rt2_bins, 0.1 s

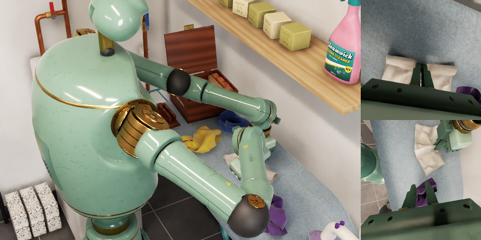R 386 -206 998, 28 31 -91, 94 10 33, 23. L 505 -60 894, 0 -2 -100, 12 -99 2, 4. Base. Camera -268 -1173 2016, 33 75 -58, 91 -41 -1

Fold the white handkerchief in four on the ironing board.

0 128 128 128 128 128 128 202 128 129 131 128 128 130 210 128 128 128
